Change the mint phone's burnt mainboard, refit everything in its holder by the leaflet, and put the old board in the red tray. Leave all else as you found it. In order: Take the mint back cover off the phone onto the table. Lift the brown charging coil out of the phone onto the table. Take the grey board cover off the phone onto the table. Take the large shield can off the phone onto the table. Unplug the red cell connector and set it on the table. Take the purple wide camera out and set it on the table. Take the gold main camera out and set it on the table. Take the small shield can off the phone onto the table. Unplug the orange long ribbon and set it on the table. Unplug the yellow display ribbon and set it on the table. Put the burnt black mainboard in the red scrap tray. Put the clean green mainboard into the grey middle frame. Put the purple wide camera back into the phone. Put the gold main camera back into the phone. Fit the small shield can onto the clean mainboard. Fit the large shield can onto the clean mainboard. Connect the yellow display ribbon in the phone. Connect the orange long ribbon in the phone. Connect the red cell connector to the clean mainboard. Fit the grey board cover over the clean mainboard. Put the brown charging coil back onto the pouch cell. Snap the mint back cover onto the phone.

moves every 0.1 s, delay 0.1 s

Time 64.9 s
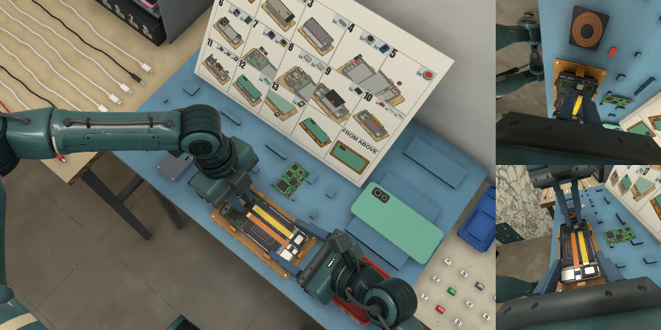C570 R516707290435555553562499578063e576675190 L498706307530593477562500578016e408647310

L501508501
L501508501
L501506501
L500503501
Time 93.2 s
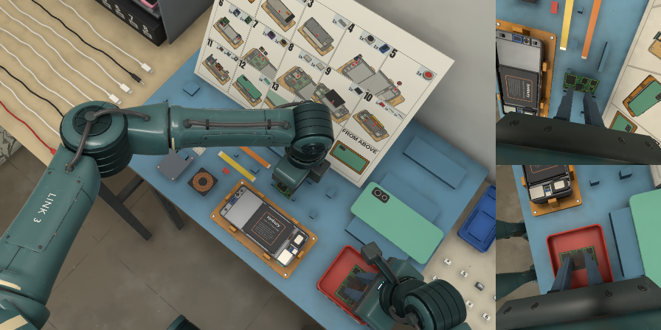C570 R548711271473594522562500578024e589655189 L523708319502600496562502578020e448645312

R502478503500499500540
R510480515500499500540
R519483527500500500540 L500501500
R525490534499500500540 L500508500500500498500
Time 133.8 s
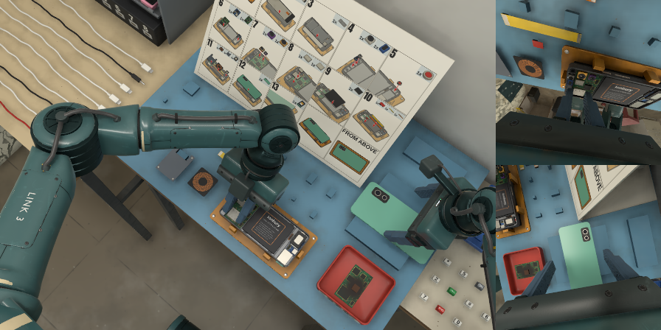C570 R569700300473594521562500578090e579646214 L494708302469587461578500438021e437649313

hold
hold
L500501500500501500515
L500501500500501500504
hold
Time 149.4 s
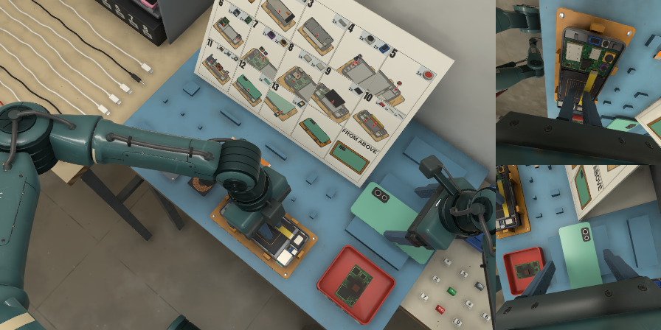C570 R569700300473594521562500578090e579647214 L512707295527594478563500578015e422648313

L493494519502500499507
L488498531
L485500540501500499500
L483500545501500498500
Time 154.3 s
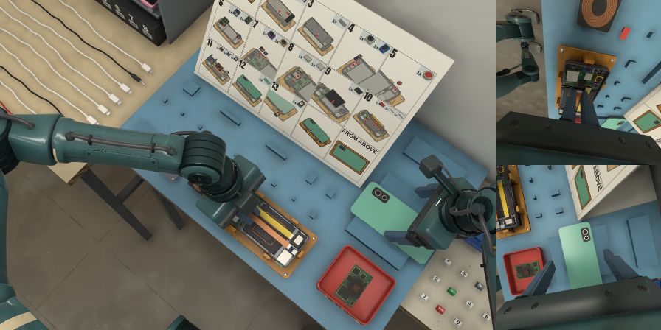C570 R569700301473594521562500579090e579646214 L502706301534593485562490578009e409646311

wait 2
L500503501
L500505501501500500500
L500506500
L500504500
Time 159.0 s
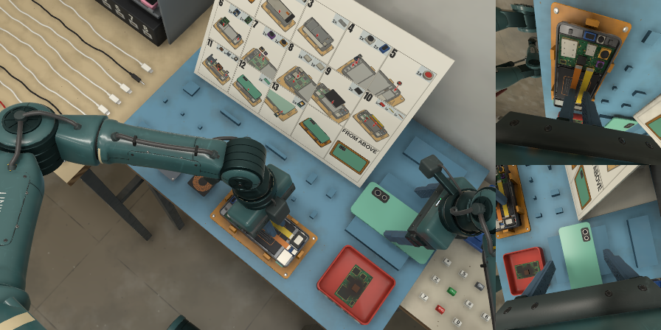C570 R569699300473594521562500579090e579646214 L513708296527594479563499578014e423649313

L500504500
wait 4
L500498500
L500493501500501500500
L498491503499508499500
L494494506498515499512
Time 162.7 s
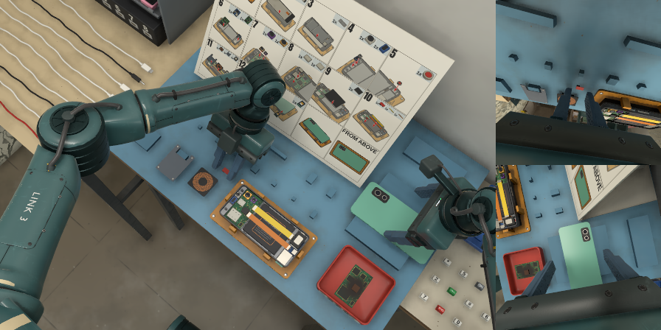C570 R569700301473594521562500579090e579646214 L488713324469587461578500438026e440648313

hold
hold
L500500500500500500497
L500500500500500500496
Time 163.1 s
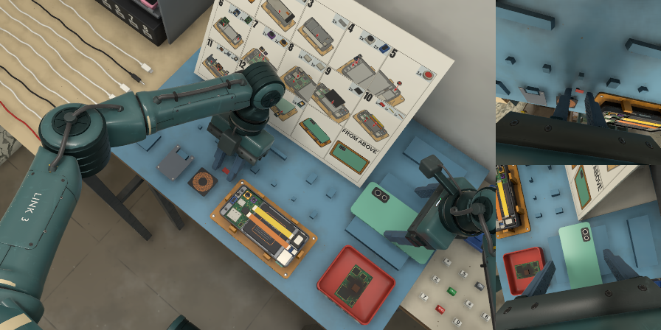C570 R569700301473594521562500579090e579646214 L488713324469587461578500438023e440648312

L500500500500500500497
hold
L500500500500500500497
hold
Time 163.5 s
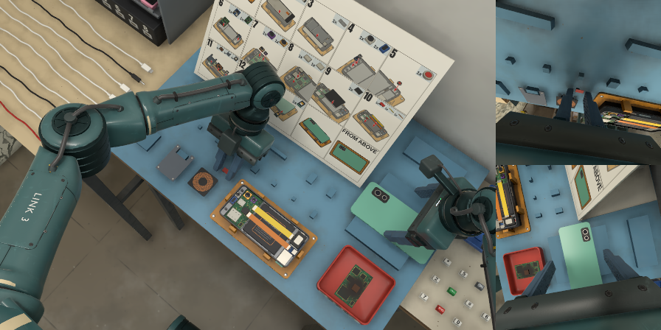C570 R569700300473594521562500579090e579646214 L488714324469587461578500438017e440648312

L500500500500500500497
hold
L500500500500500500497
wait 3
L500494500
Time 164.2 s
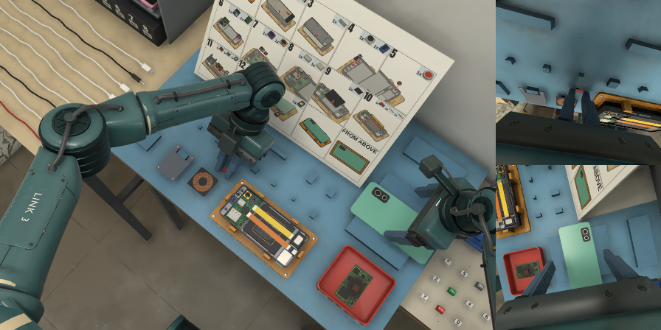C570 R569700300473594521562500579090e579646214 L488714324469587461578500438014e440648312

L500487499
L501481498
L502479493e497489504
L506483478
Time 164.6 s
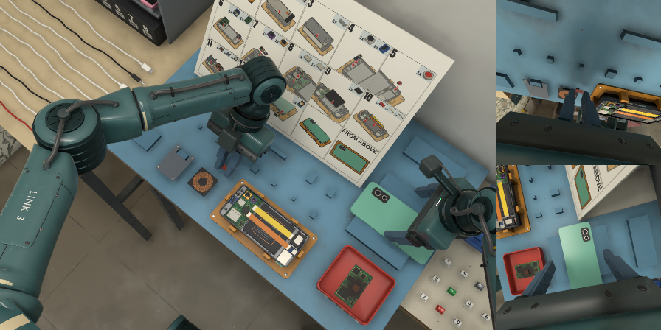C570 R569700301473594521562500579090e579646214 L488707323469587461578500438014e438645313

L511490462
L514496454
L514499454
L512500460
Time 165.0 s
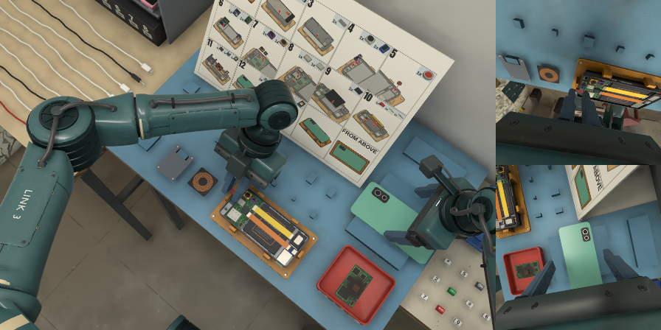C570 R569700300473594521562500579090e579646214 L494704306469587461578500438014e438646313

L509501468500499500500
L506503479
L503504488
hold
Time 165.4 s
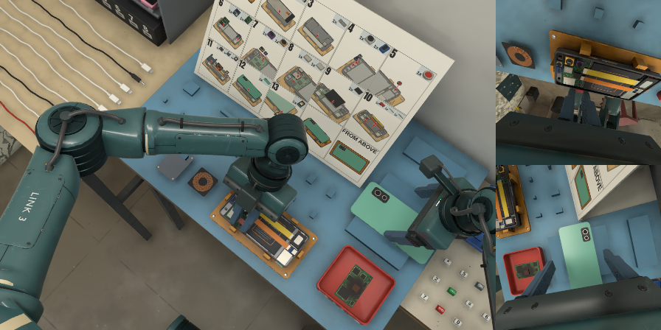C570 R569700300473594521562500579090e579646214 L497705296469587461579500438014e439648313

L501501499
hold
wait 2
L499503500
L498505501499501500500
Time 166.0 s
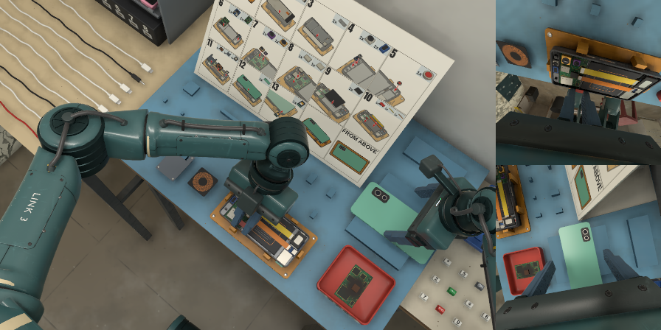C570 R569700301473594521562500579090e579646214 L497705296469587461579500438014e439649312

L498506501
L499505500
L500504500
L500503500
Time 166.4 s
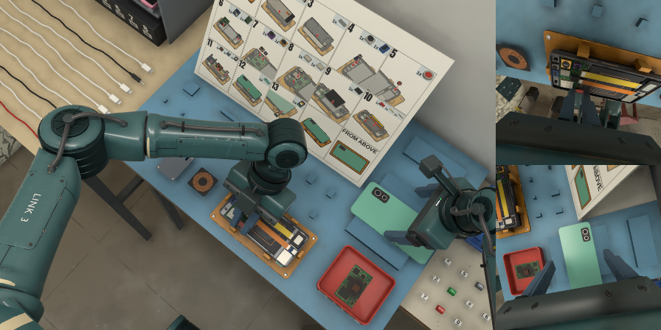C570 R569700301473594521562500579090e579646214 L497707296469586460578499438014e439650312

hold
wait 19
L500502500500500500505
hold
hold
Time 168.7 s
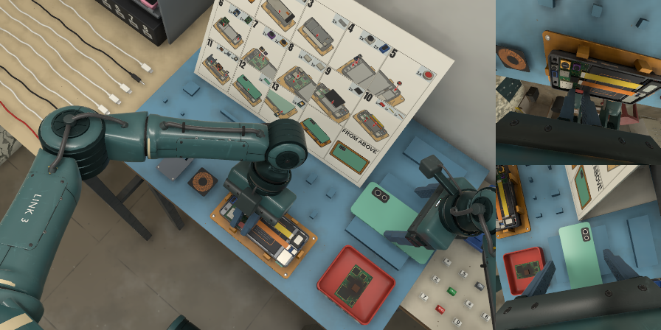C570 R569700300473594521562500579090e579646214 L496707296469586460578499437018e439650312

hold
L501500499
L501495499e500493502
L498493501e497494502
L492496506e492496502
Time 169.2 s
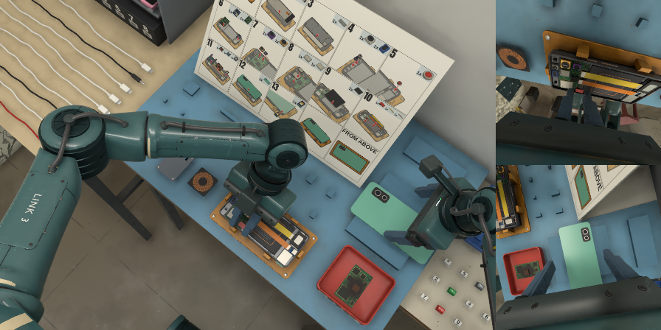C570 R569700301473594521562500578090e579646214 L497706296469586460578499437019e439648313

L490501507500501500500
L494504504
L498505501
L500506501
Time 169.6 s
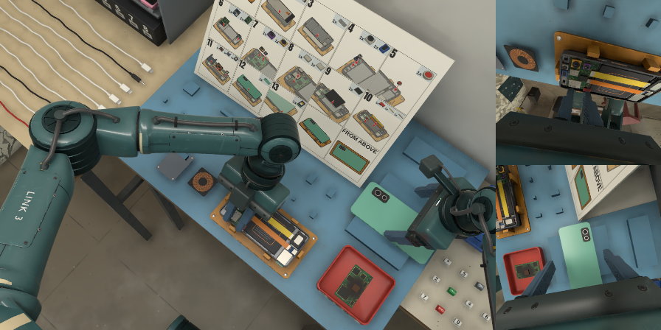C570 R569700301473594521562500578090e579646214 L494707298469586461577499437019e437648313

L500505501
hold
hold
L499498501
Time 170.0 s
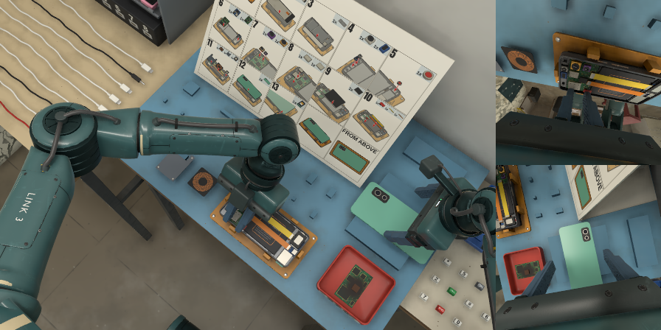C570 R569700300473594521562500578090e579646214 L494707298469586460577499437019e437648313

L499493502
L495492508
L489494516
L482497528
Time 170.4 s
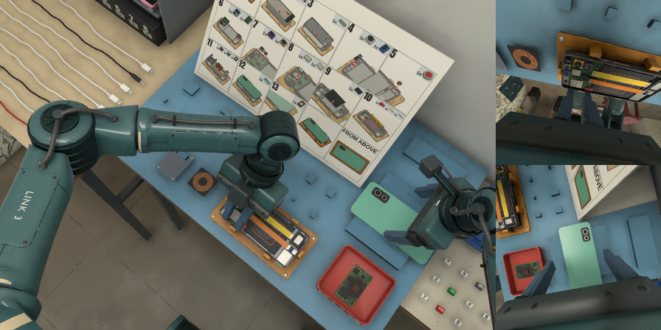C570 R569700300473594521562500579090e579646214 L492705300469586461577499437019e435647313

L477499536
L474500540
L473501541
L474501540
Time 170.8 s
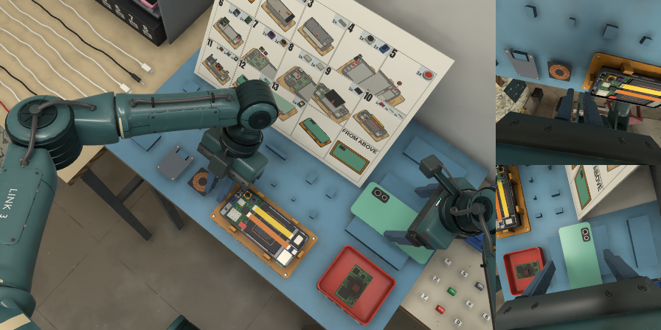C570 R569700301473594521562500579090e579646214 L482704315469586461578499437019e428645314

L476501537e491493501
L480505530501499501500
L486509522
L493512511
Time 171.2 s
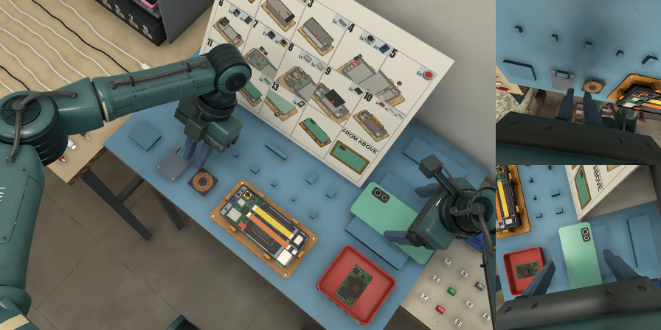C570 R569700300473594521562500579090e579646214 L472706329469586460578500438019e426644314

L498511504
hold
L500502500
hold
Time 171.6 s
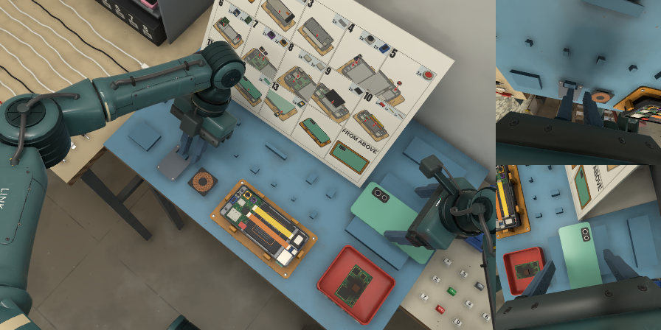C570 R569700300473594521562500578090e579646214 L471709331468586461578500438019e426645314

hold
L500504499
L500508498
L501508499
L501505500
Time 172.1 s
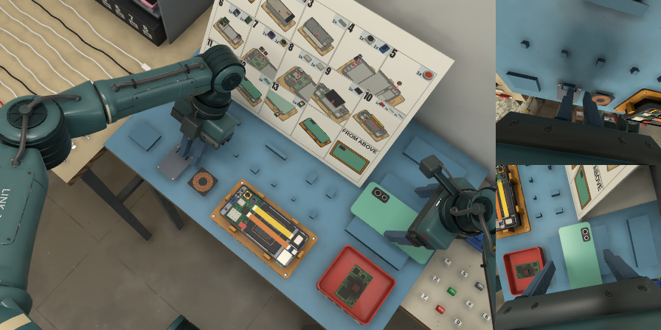C570 R569700301473594521562500578090e579646214 L471712330468586461578500438019e427646314

L500503500
hold
L500501500500500499494
hold
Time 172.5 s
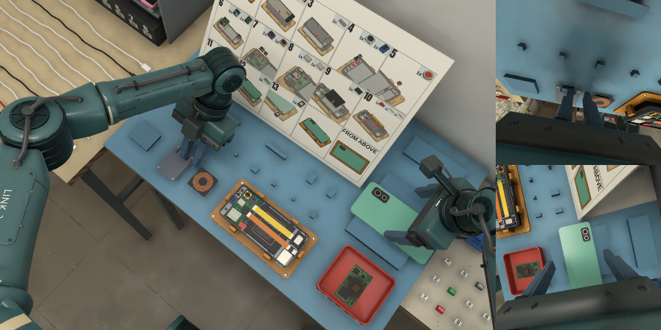C570 R569700300473594521562500579090e579646214 L471712331469587461578500438015e427646314

L500501499500500500495
L500501499500500500496
L500501499500500500497
hold
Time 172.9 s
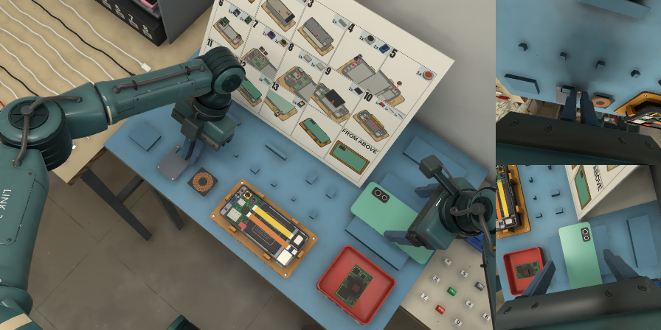C570 R569700300473594521562500579090e579646214 L471712331469587461578500438009e426646314

L500501499499500500497
hold
hold
L500495499500500500500
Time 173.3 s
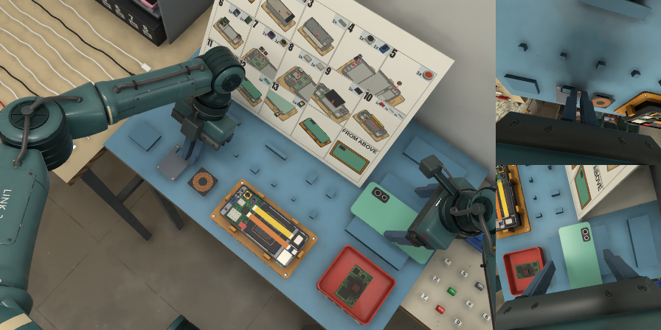C570 R569700301473594521562500579090e579646214 L471712331469586461578500438008e427646314

L501489499
L504482498
L509481494
L521487485
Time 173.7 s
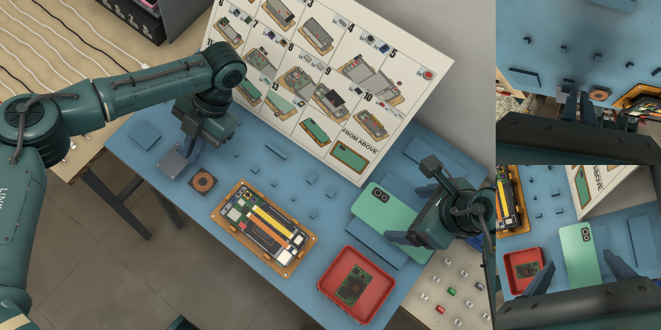C570 R569700300473594521562500579090e579646214 L473706329469587461578500438008e426644314

L533494476e520499500
L539498471e526501499
L541499470e529503497
L540500471
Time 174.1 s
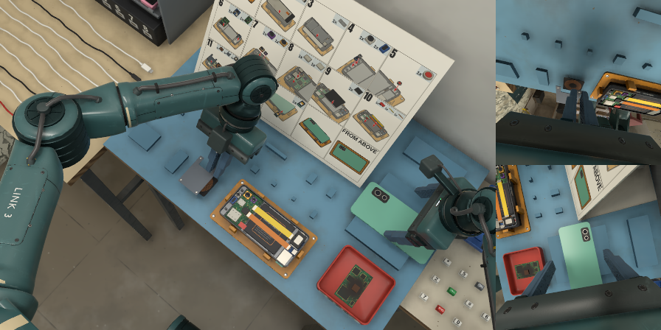C570 R569700300473594521562500578090e579646214 L488705319468586461578500437008e436645314

L537500473
L532501477
L525501482500501499500
L516502488
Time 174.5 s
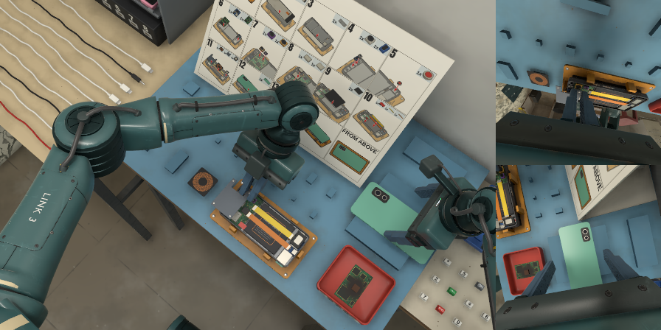C570 R569700301473594521562500578090e579646214 L502705309468586461578500437008e448647311

L509503493
L504503497
hold
hold
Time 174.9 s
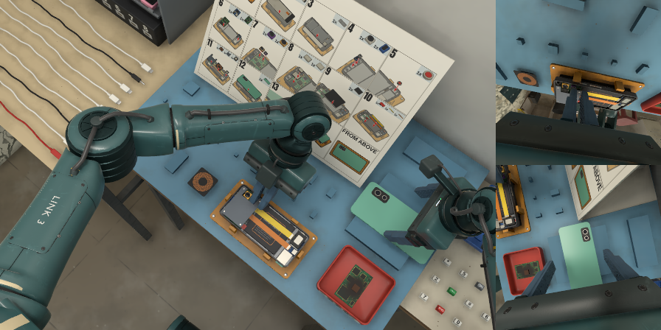C570 R569700301473594521562500579090e579646214 L505706307469587461577500437008e450647311

hold
L500501501
L500502502501500500500
L500503501
L500503500
L500503500
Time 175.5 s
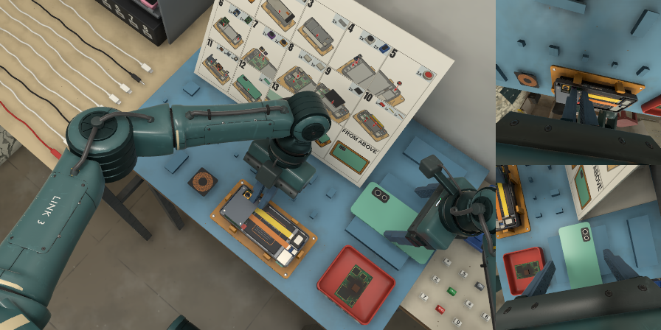C570 R569700301473594521562500579090e579646214 L505707307469587462577500437008e450648311

hold
L501501500
hold
hold
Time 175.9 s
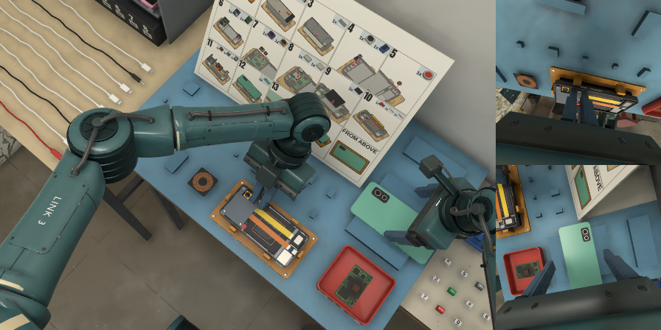C570 R569700300473594521562500579090e579646214 L505707307469587462577500437008e450648310

hold
hold
L500500500
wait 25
L500500500500500500505
hold
hold
L500497500
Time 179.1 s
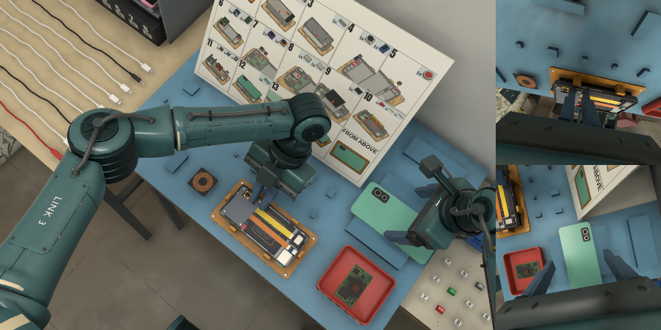C570 R569700300473594521562500579090e579646214 L505707307469587462577500437013e450648310

L499493500
L488494496
L473498490499499501500e471497508
L473502491e472499506
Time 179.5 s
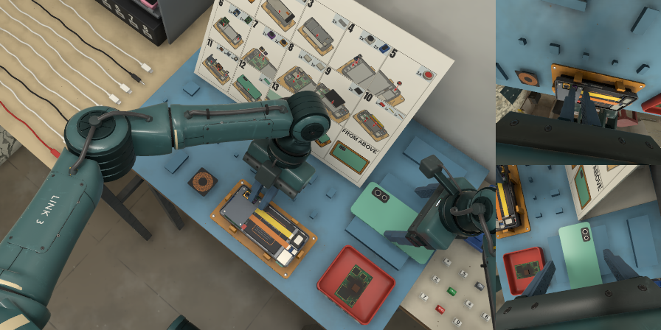C570 R569700300473594521562500578090e579646214 L502705306469587462577500437013e444647312

L487504496
L498505499
L500506500
L500504500
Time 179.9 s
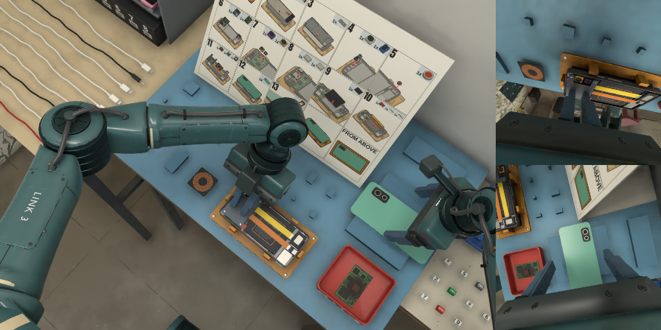C570 R569700300473594521562500578090e579646214 L496707304468586461578500437013e441648313

hold
hold
L500498500
L499493501
L494491505
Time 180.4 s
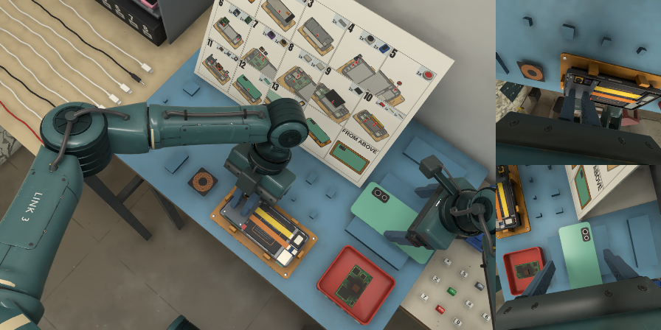C570 R569700301473594521562500578090e579646214 L496706305468586461578500437013e440647313

L487495510500500500540
L478498516500500500540
L472500521500500500540
L470500524
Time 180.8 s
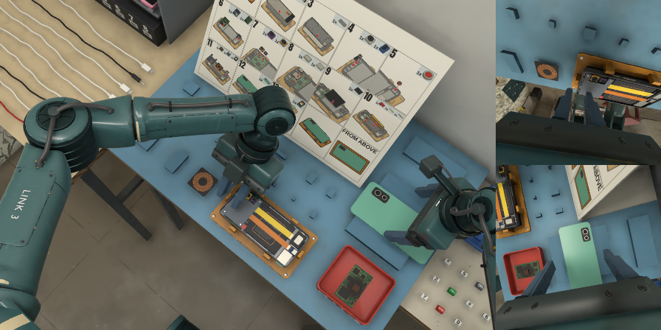C570 R569700301473594521562500579090e579646214 L488704311468586461578500437032e433646314

L471501523
L478506518
L485510512
L492511506
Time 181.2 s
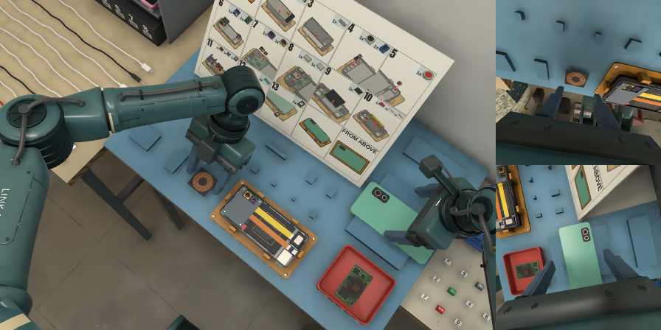C570 R569700301473594521562500579090e579646214 L478706318468586461578500437054e426646314

L498509502
L500506499
hold
L500500500
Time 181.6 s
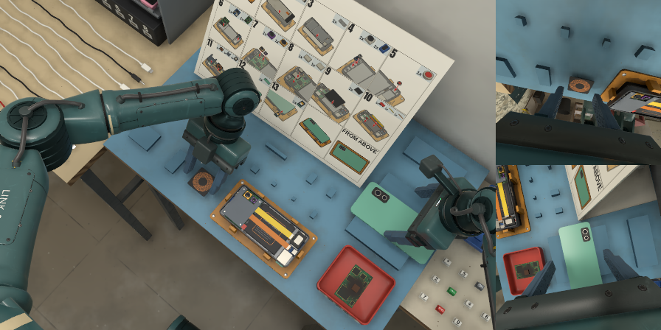C570 R569700300473594521562500578090e579646214 L477709318468586461578500437054e426647314

hold
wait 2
L500505500500500499500
L500508500
L500508500
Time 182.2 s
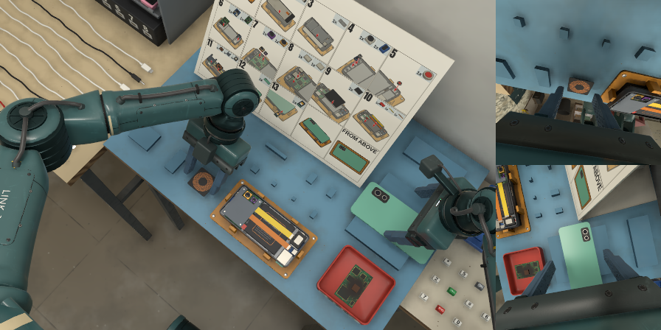C570 R569700300473594521562500579090e579646214 L477711319469587461578500437054e426647313

L501506500
hold
hold
hold
